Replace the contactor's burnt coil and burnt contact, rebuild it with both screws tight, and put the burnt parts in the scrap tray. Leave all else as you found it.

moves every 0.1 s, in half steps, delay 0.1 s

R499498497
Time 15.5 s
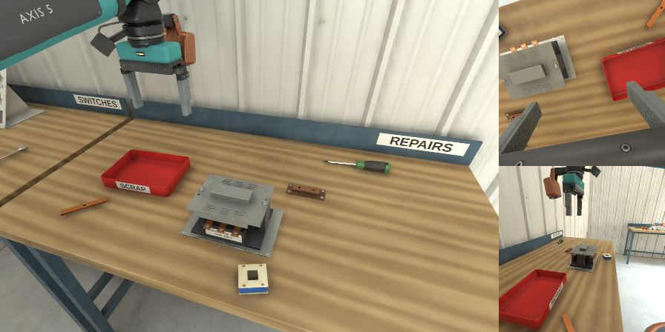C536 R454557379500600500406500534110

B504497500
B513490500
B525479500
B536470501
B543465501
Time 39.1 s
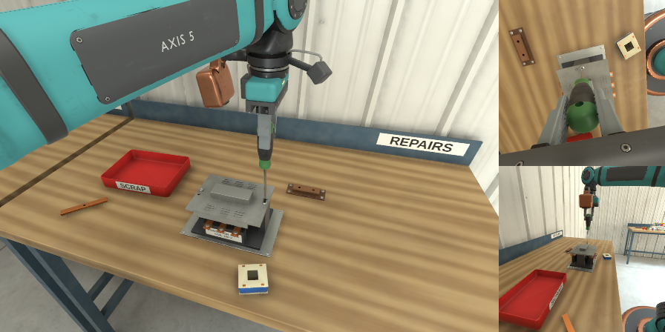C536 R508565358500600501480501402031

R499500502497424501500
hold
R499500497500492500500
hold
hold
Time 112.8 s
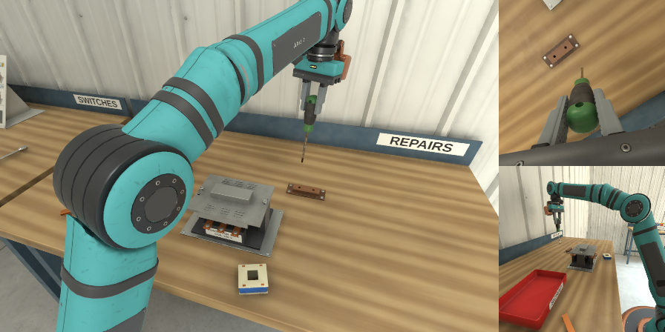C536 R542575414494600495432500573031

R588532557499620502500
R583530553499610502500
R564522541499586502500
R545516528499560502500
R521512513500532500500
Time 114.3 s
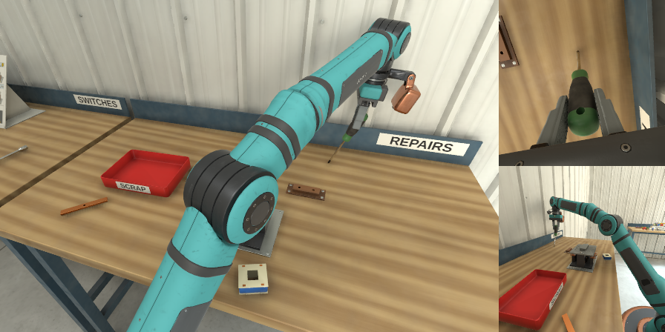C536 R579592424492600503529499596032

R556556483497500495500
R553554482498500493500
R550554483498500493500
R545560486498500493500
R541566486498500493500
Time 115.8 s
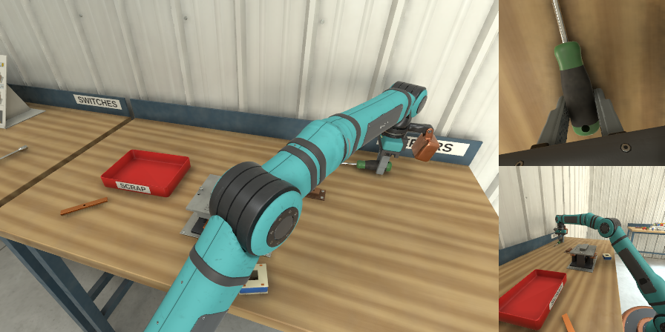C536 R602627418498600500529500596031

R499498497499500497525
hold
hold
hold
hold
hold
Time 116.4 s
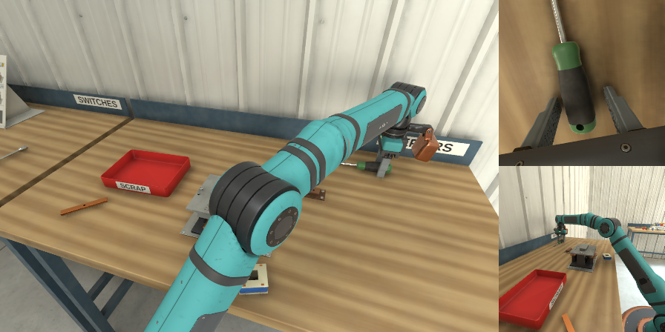C536 R602628418499600500529500596056

hold
hold
hold
R496494501
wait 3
R499486497
R497474497
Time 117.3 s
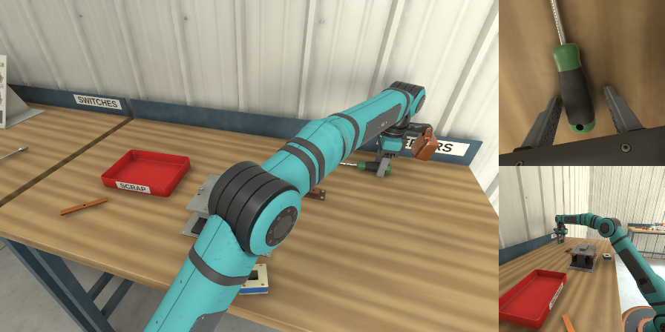C536 R602627418499600500529500596056

R491452495
R482438492
R456432481
R427436467
R396446452
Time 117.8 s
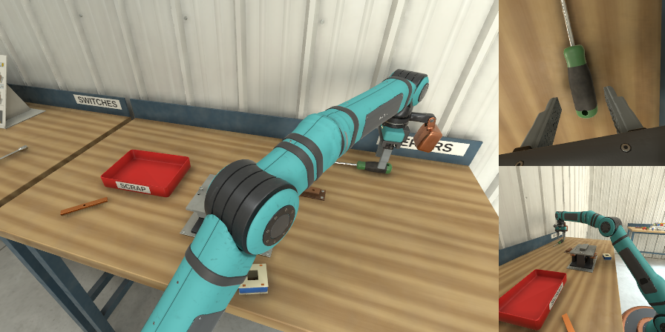C536 R599618417499600500529500596056

R378452442
R371460438
R369460437
R369462439
R367460438500502500500
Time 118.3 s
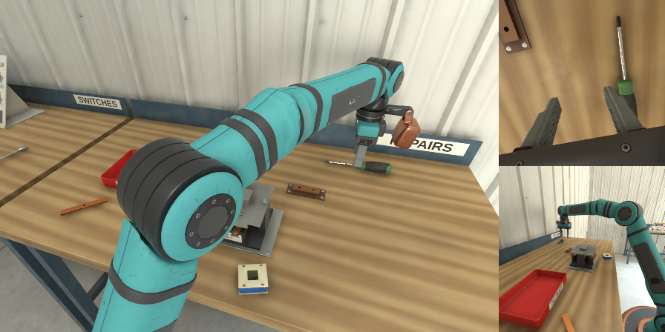C536 R574608404500600500529500596056

R367462438
R367462438
R367464438
R367466436
R367470436
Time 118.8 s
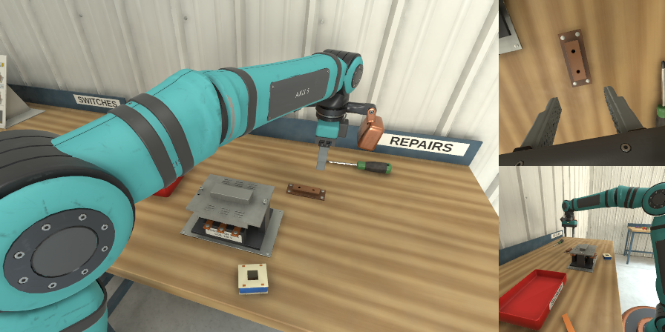C536 R544600391500600500530500595056

R367472436
R365478438
R365482438500502500500
R365492438
R369500439
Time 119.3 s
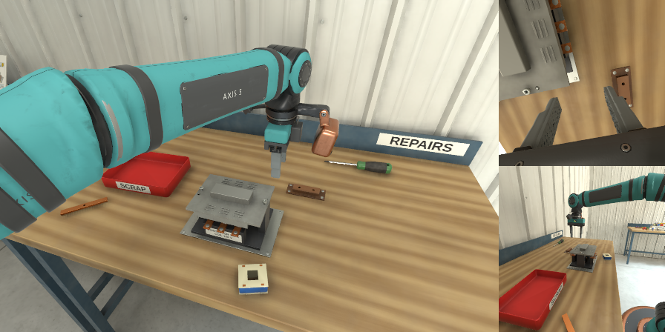C536 R514595377500600500530500595056

R384516444
R405530455499500502500
R440542471
R469544485
R489536494
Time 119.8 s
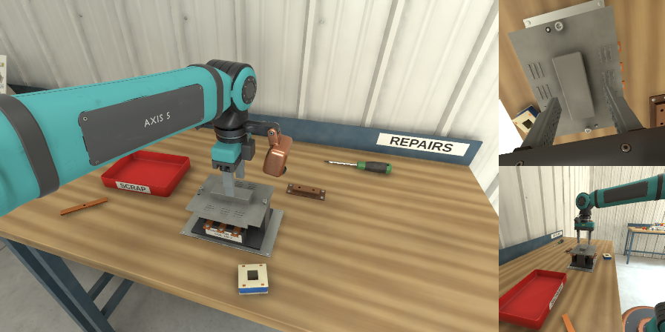C536 R490600365500600500531500595056

R497522497
R499510497
hold
hold
hold
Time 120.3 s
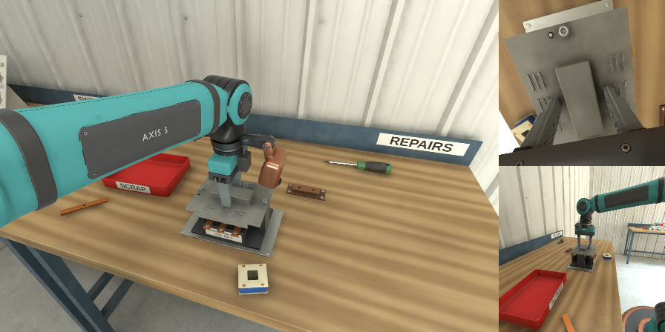C536 R489605365500600500531500595056

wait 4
R501498498
hold
hold
hold
R498498499500500500460
R498498499500500500460
R498498499500500500460
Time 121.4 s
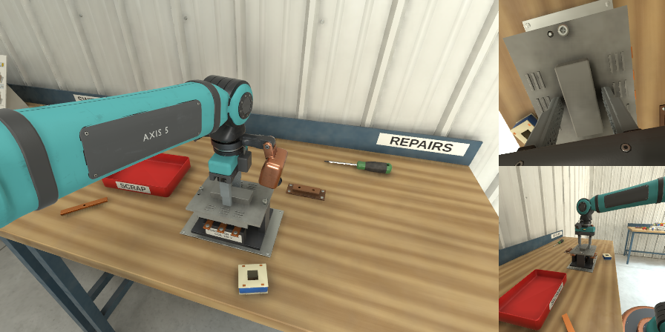C536 R489605365500600500531500595039

R499498497500500500490
R499498497500500500490
R499498497500500500490
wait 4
R498494499
R498490499
R499486497
R501484498
R501486498
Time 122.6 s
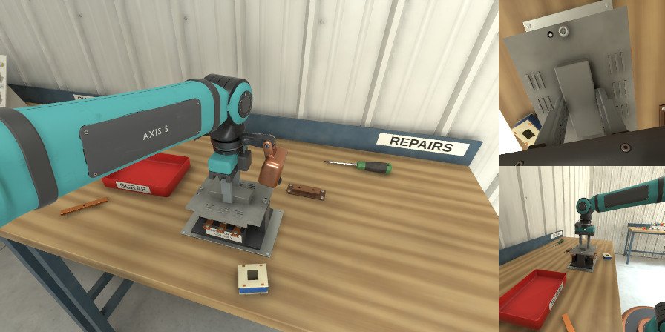C536 R489604365500600500531500595036

hold
R499492497
hold
hold
R498486499
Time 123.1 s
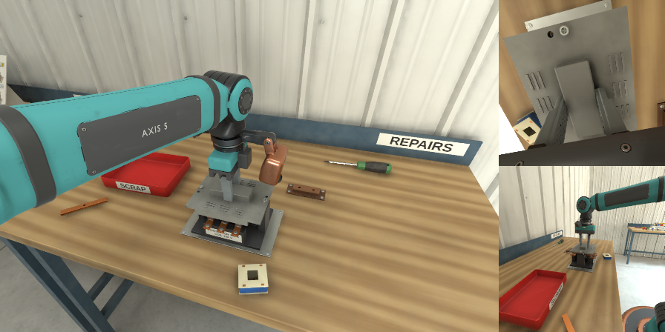C536 R489603365500600500531500595036

R499474502
R501452509
R505436523
R514430551
R523436582
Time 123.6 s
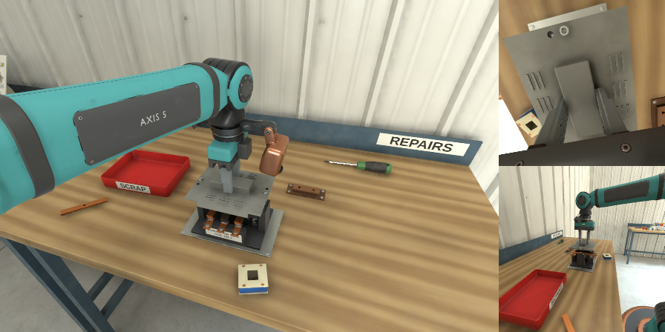C536 R489596366500600500531500595036

R529458607
R532484623
R531518622
R531548616
R524580597
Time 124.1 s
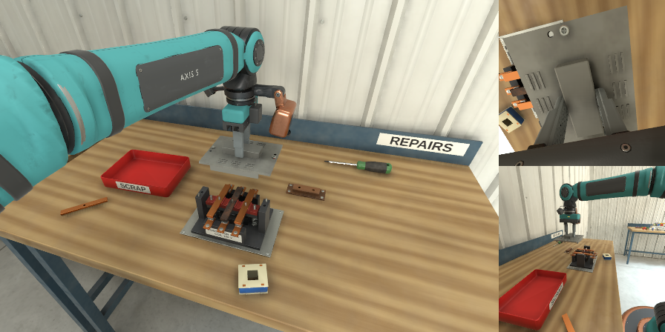C536 R496589390500600499531501595036

R518600578
R509614549
R502614526
R499596504
R497572495
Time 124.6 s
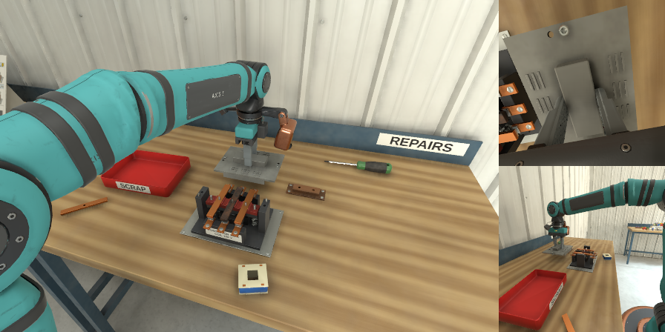C536 R500612407500600500531501595036

R498542493
R497520495
hold
R499498497
hold
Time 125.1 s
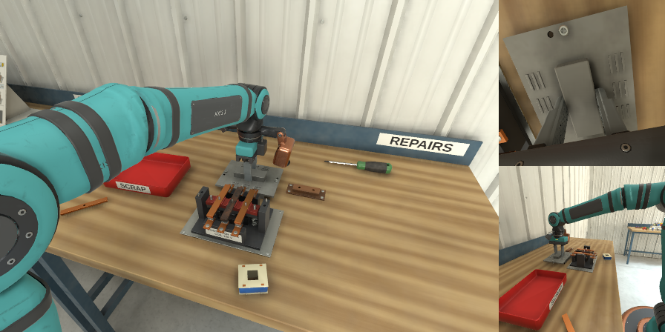C536 R499623406500600500531500595036

hold
R498498499500500500512
hold
hold
R499498497
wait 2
R499488497
R499474497500498500500
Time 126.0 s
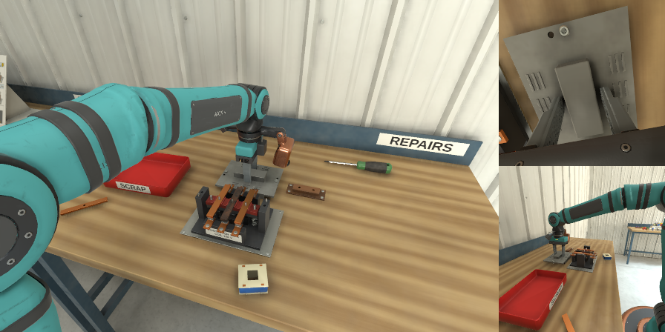C536 R499623406500600500531500595048

R497448491500488500500
R494430479500474500500
R489418456500448500500
R484418435500422500500
R480422422502402501500
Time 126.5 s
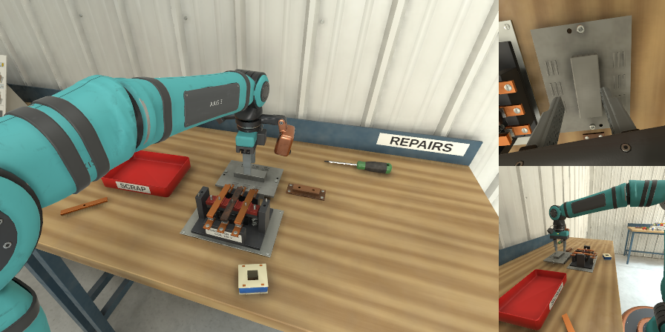C536 R499612403500600500516500599048

R476432414500392500500
R477446412500388500500
R477458412500388500500
R478478415500390500500
R479496419500398500500
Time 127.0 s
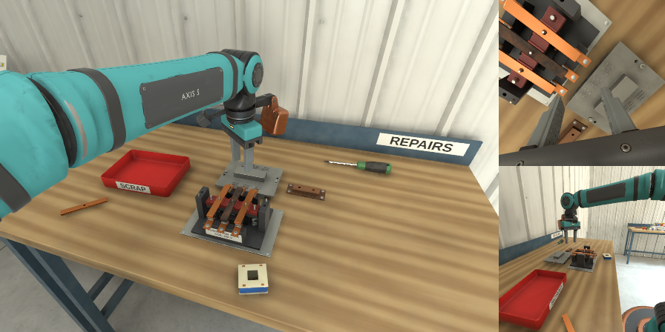C536 R494598384500600500438500579048

R484510435500418500500
R488514456500444500500
R493512477500470500500
hold
hold
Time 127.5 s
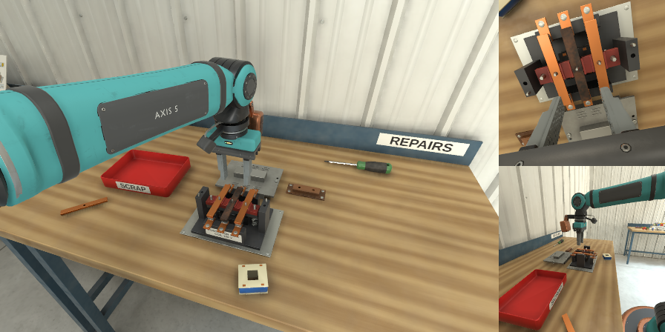C536 R491599371500600500405500532048

hold
R500506500500500500476
R498516499
R498532499
R499542497
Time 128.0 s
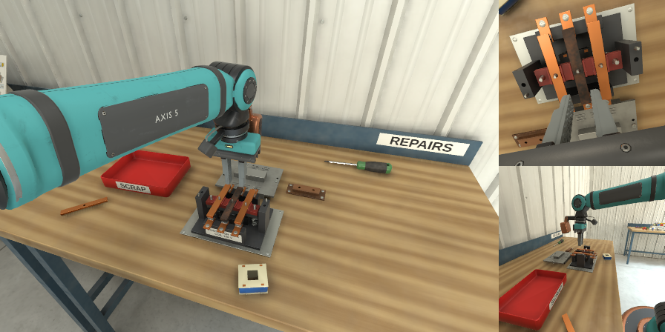C536 R491601371500600500405500530024

R499546497
R499542497
R499532497
R498520499
hold
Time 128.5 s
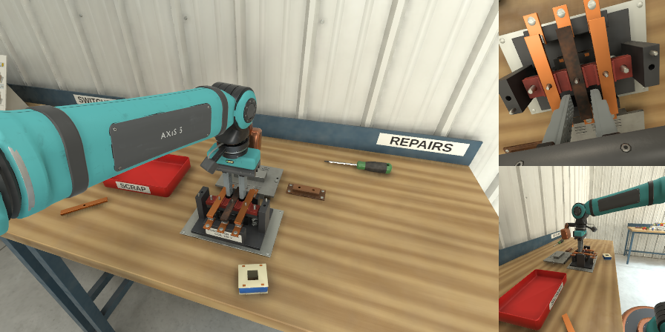C536 R491611371500600500405500531024

R499502497
hold
hold
hold
R498498499500500500476
hold
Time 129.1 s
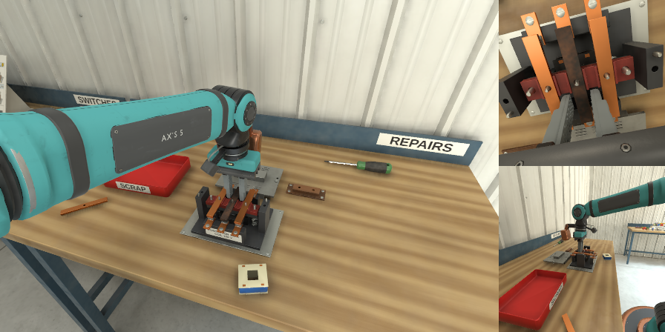C536 R491612371500600500405500531024

hold
hold
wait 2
R501488498
R498474499
R497452501
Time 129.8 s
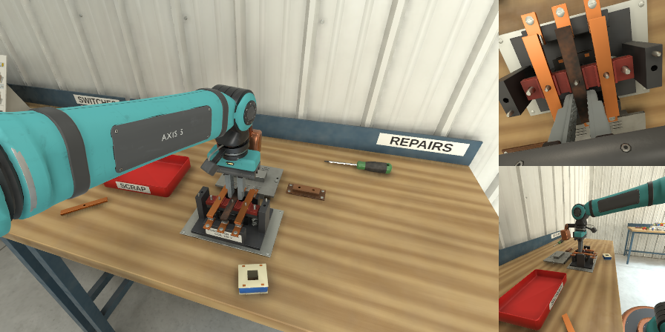C536 R491611371500600500405500531015

R490436505
R472430520
R447440537
R421462560500498500500
R400484576500496500500
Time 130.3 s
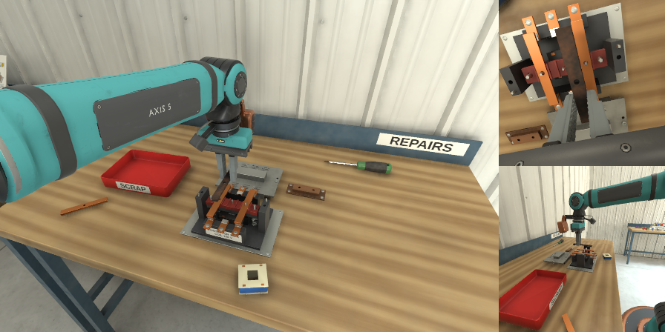C536 R485598376500600500405500531015

R389506585
R386520586
R386532586501498503500
R387538584501496503500
R389544585
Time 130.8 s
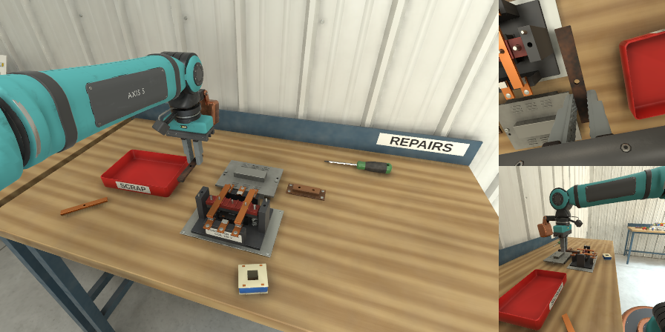C536 R460601395500600500404501528015

R390548583502496501500
R395554581
R404558573
R426564555499498502500
R452568537
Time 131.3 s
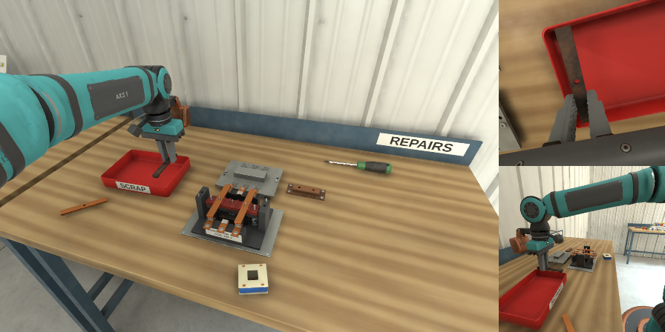C536 R437613413501600500403501526015

R477566518
R492556506
R498536499
R501520498
hold
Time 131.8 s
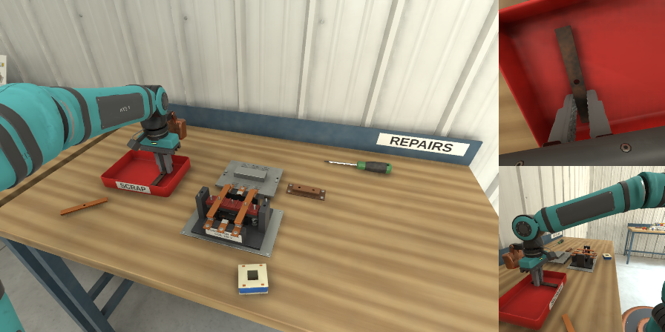C536 R432626417500600500403500525015

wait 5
R503498497
hold
hold
hold
R501498498500500500523
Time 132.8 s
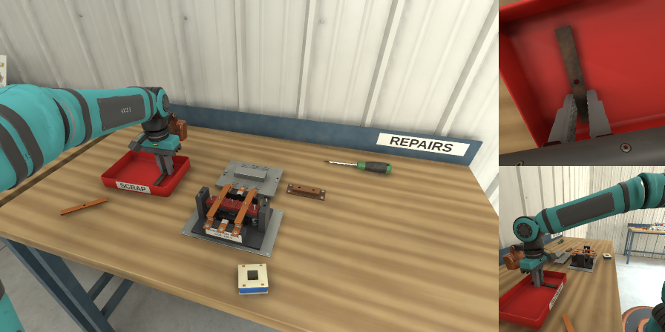C536 R432627417500600500403500525015

hold
hold
hold
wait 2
R501486496
R504472495500502500500
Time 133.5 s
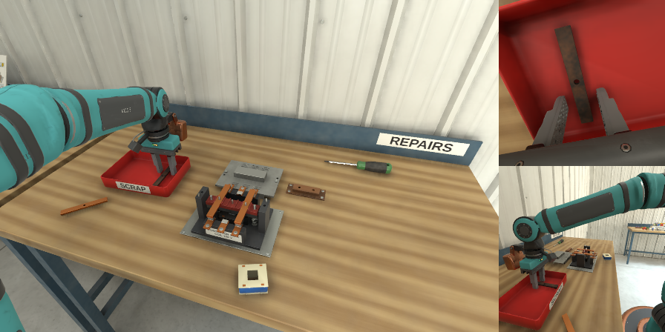C536 R432627417500600500403500525038

R516446484500512500500
R529426472500524500500
R552410452502542501500
R569404434502556501500
R584408421500568500500
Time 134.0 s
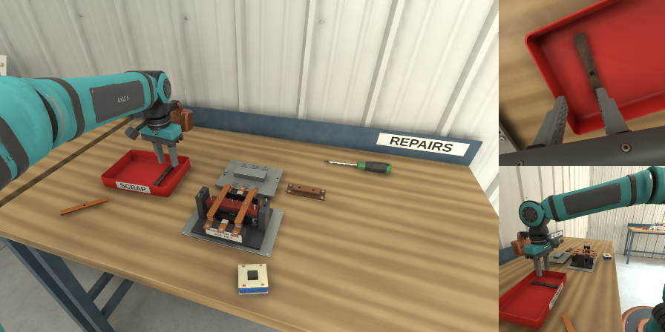C536 R439613411500600500409500542038

R591416412498574499500
R596424410498580499500
R599432407498582499500
R602444405499584497500
R605458402499586497500
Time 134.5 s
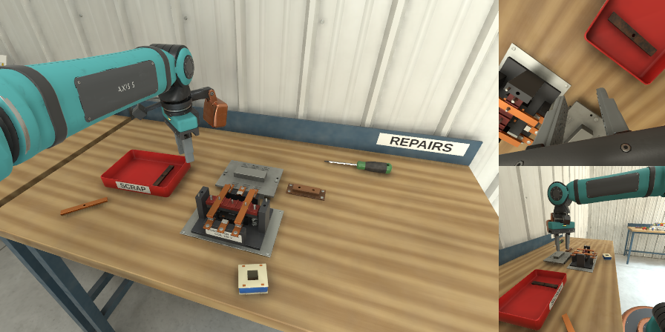C536 R459595392499600500449499586038

R607478401499588497500
R605500400498586499500
R596528410498580499500
R583556422498568499500
R559574444499548497500
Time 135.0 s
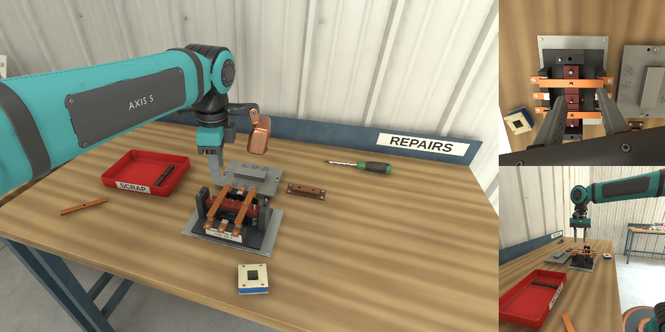C536 R482594371499600500513500599038

R537584466499530497500
R516578484
R506564494
R501542498
R499524497
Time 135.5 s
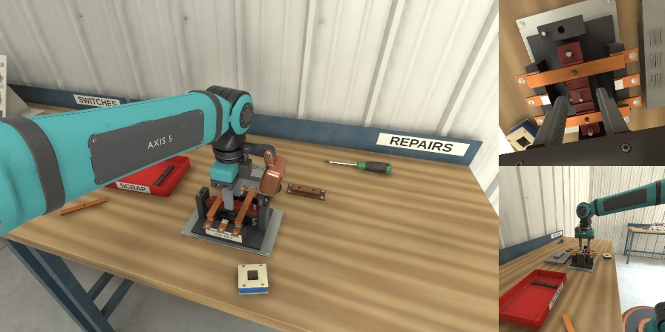C536 R489611365500600500531500595038

hold
R499502497
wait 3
R498498499
R496498499
hold
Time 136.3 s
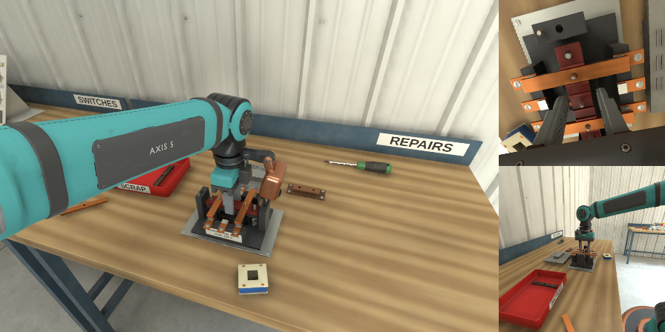C536 R489613365500600500530500595038

hold
hold
R498498499500500500462
hold
hold
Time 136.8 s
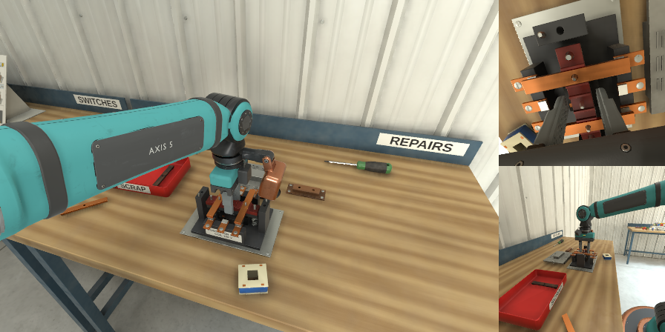C536 R489613365500600500530500595027

hold
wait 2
R501486498
R501472498
R501446498
R501426498
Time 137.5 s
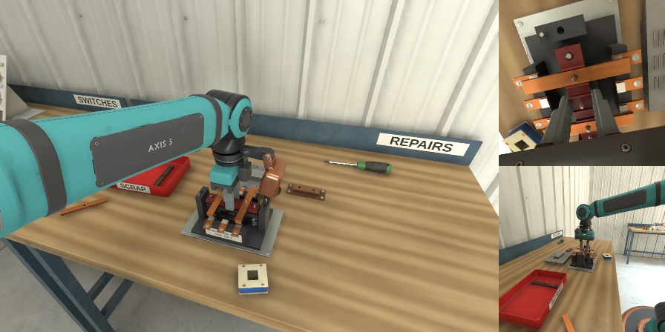C536 R489611365500600500530500595025

R509404497
R522396492
R545396486
R566408480
R589440475
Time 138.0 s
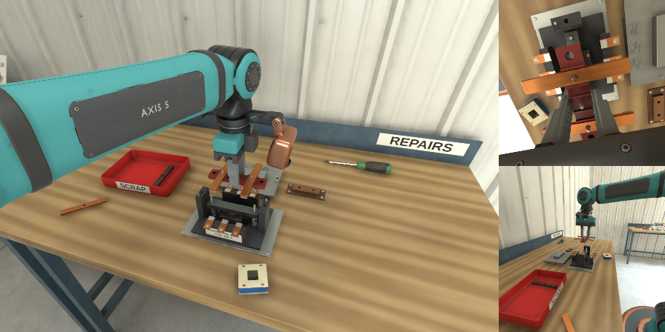C536 R494590363500600500530500595025

R603474471
R605518470
R603548469
R596576471
R589590475
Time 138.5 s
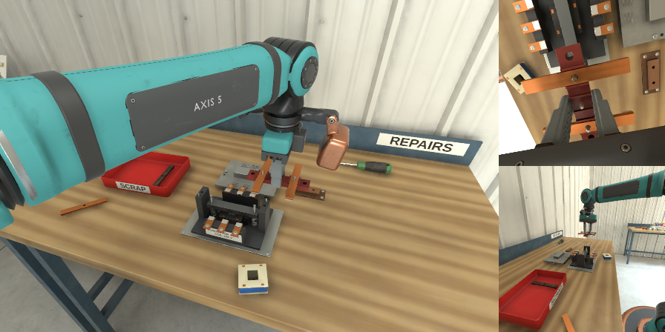C536 R517590357499600500530500595025

R579602478
R568606479
R557610481
R547608484
R530596491
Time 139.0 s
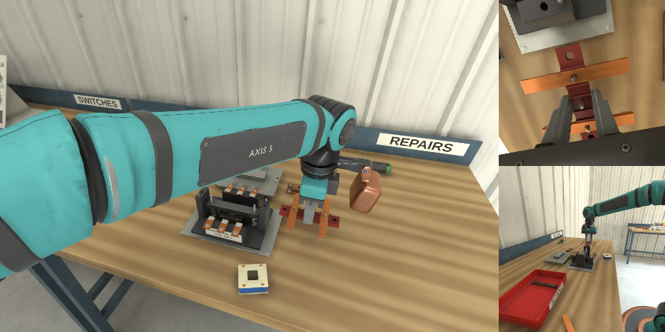C536 R534614353499600500530500595025

R517576493
R503546497
R499524497
R498508499
hold
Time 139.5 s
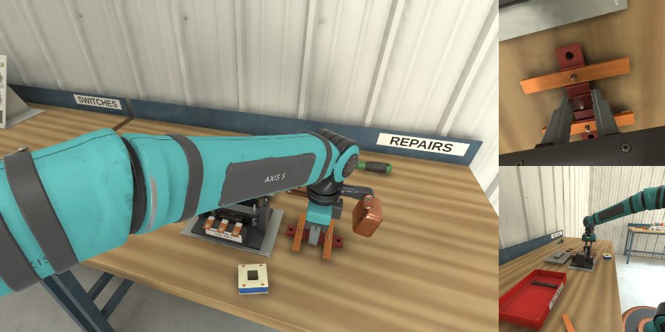C536 R537628352500600500530500595025

hold
R498498499500500500517
hold
hold
R496498499
